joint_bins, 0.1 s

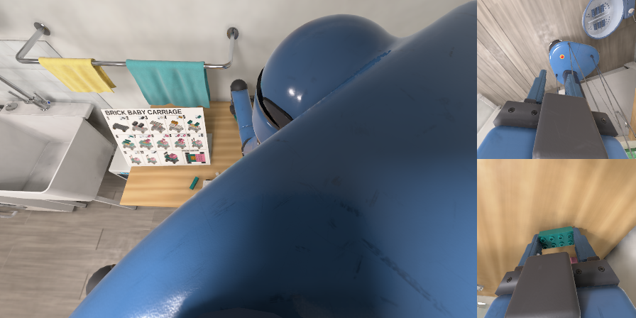R joints 43 19 77 0 -96 -106, 427 -536 29, 0 0 -100, 89 -45 0, 63. L joints 6 -26 135 0 -109 -6, 265 234 91, 0 0 -100, 0 -100 0, 40. Torso joints 831. Base. Head -53 66. Camera 66 -48 825, 24 -33 -91, -80 -60 0

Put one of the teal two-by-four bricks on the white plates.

126 122 142 128 120 133 143 128 128 128 128 128 128 110 128 128 128 128 128 128
